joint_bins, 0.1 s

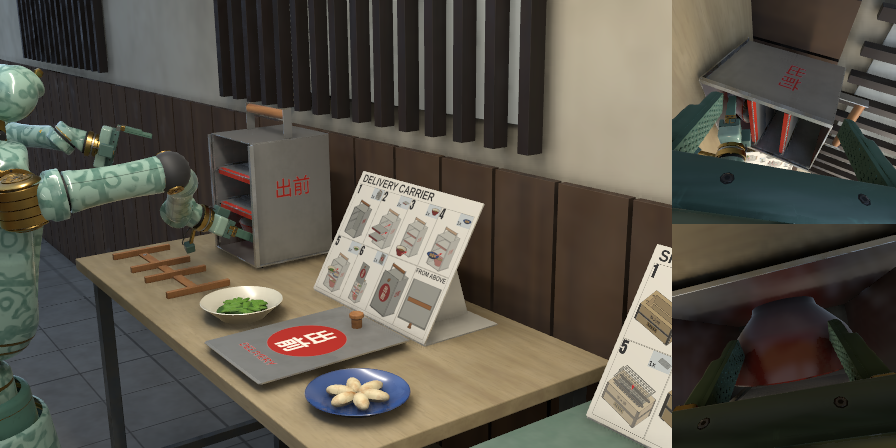R joints 111 7 -124 84 49 -72 -48, 710 -28 62, 88 0 -48, 0 100 0, 81. L joints 135 80 -114 140 49 -47 -11, 539 234 257, 88 -37 -30, 28 -13 95, 110. Torso joints 207. Base. Camera -270 -2029 680, 51 82 -26, 84 -54 -3

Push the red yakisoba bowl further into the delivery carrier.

129 130 129 135 129 123 131 186 128 128 128 128 128 128 128 255 128 128 128 128
